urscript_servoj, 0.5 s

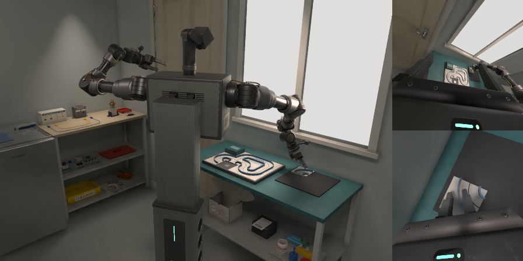R joints 74 36 -123 59 -59 -23 23, 554 -558 872, 8 -55 -83, -99 -16 0, 22. L joints 63 75 -16 120 -64 18 -54, 499 344 1432, 64 -68 -36, -55 -73 41, 110. Torso joints 894. Base. Camera -1348 -480 1690, 90 29 -32, 31 -95 0
servoj([1.2910, 0.6323, -2.1524, 1.0321, -1.0318, -0.3978, 0.4014]) # right
rq_move(203) # right
servoj([1.1076, 1.3075, -0.2766, 2.0945, -1.1213, 0.3094, -0.9373]) # left
rq_move(0) # left
set_torso([0.894])
set_base([0.000, 0.000, 0.0000])

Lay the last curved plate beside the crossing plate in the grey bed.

servoj([1.2456, 0.6054, -2.1539, 0.9695, -0.9901, -0.3936, 0.3866]) # right
